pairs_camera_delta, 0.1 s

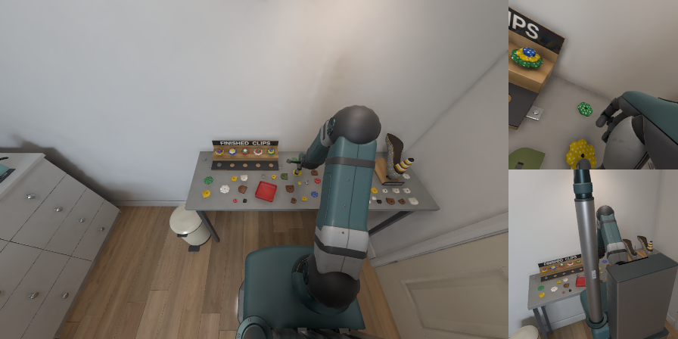R 242 -11 961, -14 56 82, 35 -74 57, 34, tips 15 13 109, 15 81 110, 7 44 74. Base. Camera 802, 0 -61 -79

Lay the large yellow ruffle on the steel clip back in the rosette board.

position x=+20 y=+10 z=+9 rotation rx=-0.3 ry=+1.1 rz=+1.2 grip=+1 thumb thumb_x=+0 thumb_y=+0 thumb_z=+0 index index_x=+0 index_y=+0 index_z=+0 middle middle_x=+0 middle_y=-1 middle_z=-1 | base forward=+0 left=+0 turn_left=+0.0
